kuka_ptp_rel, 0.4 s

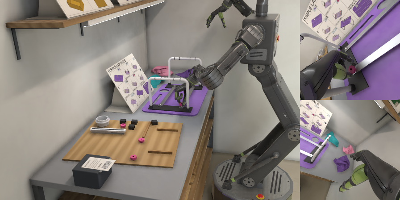R joints 52 79 -7 129 -94 103 -139, 353 -345 410, -1 0 -100, 100 -1 -1, 96, tips 15 -12 123, 21 106 124, 4 106 125, -13 107 122, -28 104 102. L joints 39 54 -74 122 14 -80 76, 408 233 45, -1 14 -99, -99 -12 0, 3, tips 0 -33 125, 30 -58 126, 6 -45 70, -10 -41 62, -21 -40 56. Torso joints 464. Base. Camera -176 1847 742, 41 -84 -36, -91 -42 -5

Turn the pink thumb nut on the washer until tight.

R: PTP_REL {A1 -0.10, A2 0.09, A3 0.11, A4 0.04, A5 0.07, A6 -0.06, A7 0.01}
L: PTP_REL {A1 -0.01, A2 0.02, A3 -0.01, A4 0.06, A5 -0.03, A6 -0.04, A7 0.03}
L: GRIP(16.9)
L: SET_thumb({thumb_x 8.8, thumb_y 9.9, thumb_z 0.1})
L: SET_index({index_x -8.9, index_y -9.6, index_z -0.1})
